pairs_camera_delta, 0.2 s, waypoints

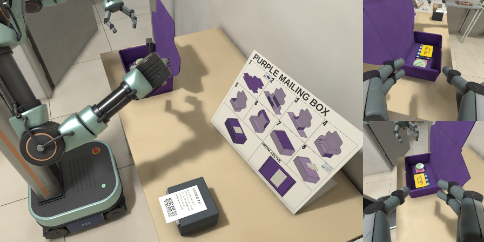R -105 -183 963, -14 -23 96, 98 -14 11, 52, tips 0 -35 145, 12 35 146, -12 34 147. L -243 -400 1229, 45 88 -14, -86 39 -33, 72, tips 0 45 145, 12 -44 147, -12 -44 146. Base. Camera 1623, -1 -65 -76

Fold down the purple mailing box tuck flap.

R: position x=+13 y=-7 z=+0 rotation rx=+1.5 ry=-0.6 rz=+0.5 thumb thumb_x=+0 thumb_y=+0 thumb_z=+0 index index_x=+0 index_y=+0 index_z=+0 middle middle_x=+0 middle_y=+0 middle_z=+0 | L: position x=+7 y=+6 z=+4 rotation rx=-2.5 ry=+2.3 rz=+0.0 grip=+1 thumb thumb_x=+0 thumb_y=+0 thumb_z=+0 index index_x=+0 index_y=+0 index_z=+0 middle middle_x=+0 middle_y=+0 middle_z=+0 | base forward=+0 left=+0 turn_left=+0.0
